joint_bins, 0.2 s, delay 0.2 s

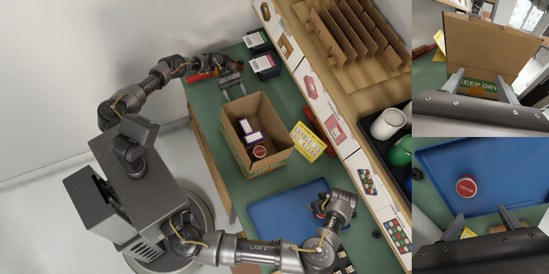R joints 104 46 -120 81 -60 23 -132, 586 -380 124, 4 26 -96, -98 19 1, 76. L joints 72 27 -133 36 83 70 -48, 592 184 137, -18 -95 -24, -98 18 0, 70. Torso joints 687. Base. Camera 60 -424 1535, 20 35 -91, 84 -55 -3

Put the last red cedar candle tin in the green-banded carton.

128 128 128 129 128 125 129 175 128 128 129 128 127 129 127 162 128 128 128 128
